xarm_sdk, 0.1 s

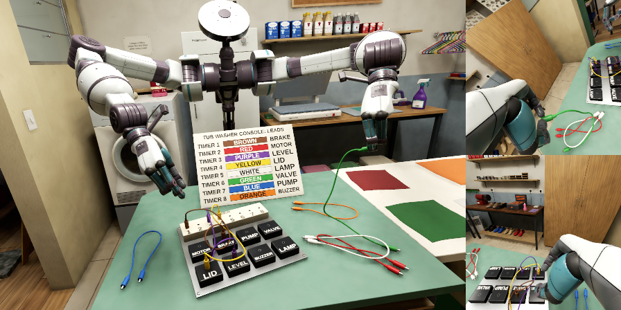R 810 -221 218, 0 50 -87, 100 -1 -1, 17, tips 21 32 153, 23 84 155, 9 54 93. L 870 289 298, 7 9 -99, -84 54 -1, 0, tips 24 -44 133, 27 -71 136, 9 -56 78. Base. Camera 1442 -127 536, -93 8 -35, 11 99 -7
right.set_servo_cartesian([810.3, -221.4, 218.4, -179.5, -30.1, 89.4])
right.set_gripper_position(123)
right.move_thumb(21.2, 31.8, 153.3)
right.move_index(22.9, 84.2, 154.9)
right.move_middle(8.7, 54.4, 92.6)
left.set_servo_cartesian([870.1, 289.2, 297.6, -179.4, 6.3, -122.5])
left.set_gripper_position(0)
left.move_thumb(24.1, -43.9, 133.2)
left.move_index(27.0, -70.9, 135.6)
left.move_middle(8.6, -56.2, 78.2)
base.move(0.0, 0.0, 0.0)

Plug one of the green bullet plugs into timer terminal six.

right.set_servo_cartesian([807.9, -215.3, 219.5, -179.6, -30.1, 89.7])
right.set_gripper_position(125)
right.move_thumb(21.4, 31.2, 153.3)
right.move_index(22.8, 84.4, 154.9)
right.move_middle(8.6, 54.4, 92.6)
left.set_servo_cartesian([862.9, 274.1, 356.0, -179.8, 6.8, -122.3])
left.move_thumb(24.8, -50.4, 130.4)
left.move_index(28.0, -64.7, 132.4)
left.move_middle(8.6, -56.2, 78.1)
base.move(0.1, 0.0, 0.0)
